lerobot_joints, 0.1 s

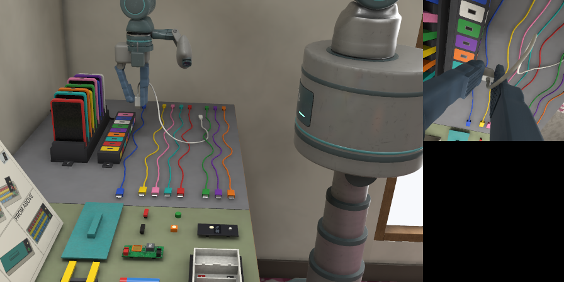R joints 4 50 100 4 30 -97, 585 -34 122, -1 3 -100, -100 1 1, 15. Torso joints 325. Base. Camera 444 1160 539, -4 -91 -40, -100 2 4
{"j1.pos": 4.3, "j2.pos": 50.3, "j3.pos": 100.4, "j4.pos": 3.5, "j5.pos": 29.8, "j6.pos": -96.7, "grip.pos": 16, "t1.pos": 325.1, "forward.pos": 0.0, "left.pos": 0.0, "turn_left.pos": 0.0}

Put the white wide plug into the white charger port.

{"j1.pos": 8.6, "j2.pos": 51.9, "j3.pos": 96.3, "j4.pos": 3.7, "j5.pos": 32.9, "j6.pos": -100.9, "grip.pos": 0, "t1.pos": 325.0, "forward.pos": 0.1, "left.pos": -0.1, "turn_left.pos": 0.0}
